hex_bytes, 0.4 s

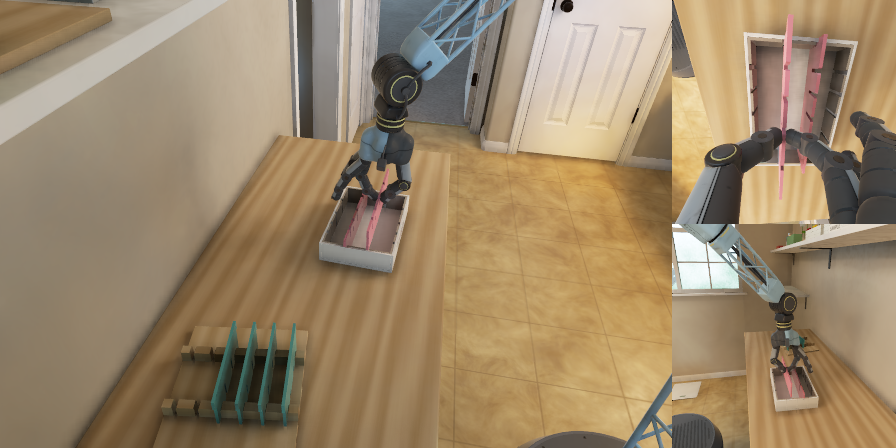R 112 636 979, -4 100 7, -97 -6 25, 0, tips 0 -12 174, 30 95 176, 0 10 177, -30 95 176. Base. Camera 757, 1 60 80, 100 -2 0

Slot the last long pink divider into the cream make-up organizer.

7F97F684880084B803FFF800800800800800800800800800800800800800800800
